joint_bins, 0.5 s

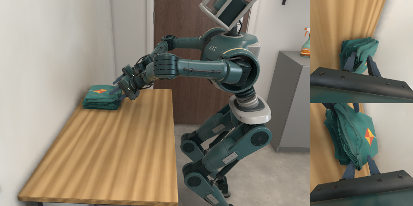R joints 82 35 -95 106 27 -59 -5, 588 -73 831, 79 21 -57, 58 0 81, 34. L joints 103 25 -122 107 -151 54 20, 581 58 830, 80 -17 -57, 58 1 82, 34. Torso joints 259. Base. Camera 338 1172 1373, 3 -89 -46, -100 -4 1

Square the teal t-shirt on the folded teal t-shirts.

127 133 129 145 124 117 134 79 130 132 130 145 126 141 132 79 128 128 128 128
